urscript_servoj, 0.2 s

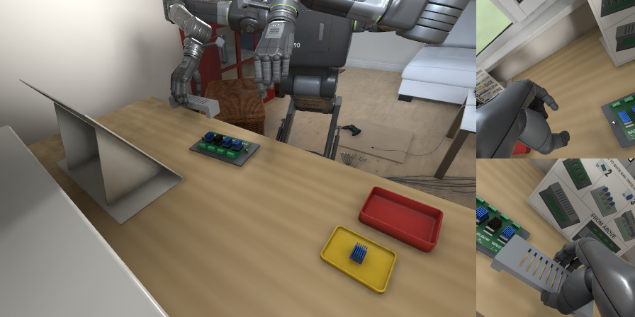R joints -30 103 35 135 57 -64 72, 429 -317 112, 0 0 -100, 99 -14 0, 46, tips 16 17 124, 21 77 125, 4 78 125, -12 77 121, -27 75 110. L joints 104 17 -76 98 60 -97 76, 538 -4 219, 0 0 -100, -100 0 0, 24, tips 15 -19 124, 15 -73 125, 6 -43 75, -10 -40 66, -22 -39 60. Torso joints 179. Camera 1060 177 430, -70 -38 -60, -41 91 -8
servoj([-0.5319, 1.8001, 0.6159, 2.3537, 1.0035, -1.1131, 1.2633]) # right
rq_move(133) # right
set_thumb([0.016, 0.017, 0.124]) # right
set_index([0.021, 0.077, 0.125]) # right
set_middle([0.004, 0.078, 0.125]) # right
set_ring([-0.012, 0.077, 0.121]) # right
set_little([-0.027, 0.075, 0.110]) # right
servoj([1.8149, 0.2952, -1.3281, 1.7175, 1.0390, -1.6969, 1.3220]) # left
rq_move(191) # left
set_thumb([0.015, -0.019, 0.124]) # left
set_index([0.015, -0.073, 0.125]) # left
set_middle([0.006, -0.043, 0.075]) # left
set_ring([-0.010, -0.040, 0.066]) # left
set_little([-0.022, -0.039, 0.060]) # left
set_torso([0.179])

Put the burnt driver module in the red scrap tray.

servoj([-0.5319, 1.8008, 0.6165, 2.3526, 1.0048, -1.1132, 1.2628]) # right
rq_move(174) # right
set_thumb([0.016, 0.053, 0.113]) # right
set_index([0.020, 0.057, 0.121]) # right
set_middle([0.005, 0.066, 0.122]) # right
set_ring([-0.012, 0.071, 0.120]) # right
set_little([-0.027, 0.074, 0.110]) # right
servoj([1.8020, 0.2662, -1.3402, 1.7050, 1.0232, -1.6860, 1.3288]) # left
rq_move(192) # left
set_thumb([0.015, -0.020, 0.124]) # left
set_index([0.015, -0.074, 0.125]) # left
set_middle([0.006, -0.043, 0.074]) # left
set_ring([-0.010, -0.041, 0.066]) # left
set_little([-0.021, -0.039, 0.059]) # left
